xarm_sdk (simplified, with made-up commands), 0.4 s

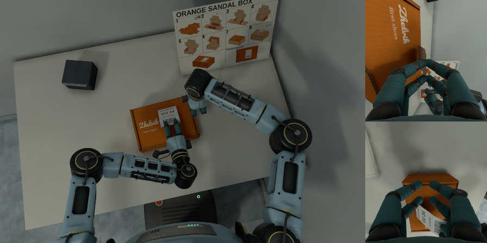R 522 -122 164, -3 0 -100, -99 -13 3, 12, tips 19 -14 131, 19 14 131, -19 14 131, -19 -14 131. L 460 -20 170, 90 13 -42, 42 5 91, 0, tips 19 5 131, 19 -6 131, -19 -6 130, -19 6 130. Base. Camera 251 -38 1118, 22 -3 -98, -13 -99 0
right.set_servo_cartesian([521.6, -122.3, 164.1, 178.4, -0.1, -82.7])
right.set_gripper_position(93)
right.move_thumb(18.6, -14.4, 130.8)
right.move_index(18.6, 14.0, 131.0)
right.move_middle(-18.6, 14.4, 131.1)
right.move_ring(-18.6, -14.4, 131.2)
left.set_servo_cartesian([459.6, -20.5, 170.4, 114.9, -0.2, 98.0])
left.set_gripper_position(0)
left.move_thumb(18.6, 4.6, 130.8)
left.move_index(18.6, -6.3, 130.7)
left.move_middle(-18.6, -5.6, 130.0)
left.move_ring(-18.6, 5.6, 130.2)
base.move(0.0, 0.0, 0.0)

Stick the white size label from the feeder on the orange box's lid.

right.set_servo_cartesian([530.9, -31.0, 154.7, 174.4, 0.0, -82.2])
right.set_gripper_position(92)
right.move_thumb(18.6, -14.6, 130.9)
right.move_index(18.6, 13.8, 131.3)
right.move_middle(-18.6, 14.4, 131.4)
right.move_ring(-18.6, -14.8, 131.3)
left.set_servo_cartesian([453.6, -19.4, 141.9, 121.5, -0.2, 97.5])
left.move_thumb(18.6, -7.4, 124.7)
left.move_index(18.6, 12.6, 119.8)
left.move_middle(-18.6, 9.5, 122.0)
left.move_ring(-18.6, -10.5, 121.0)
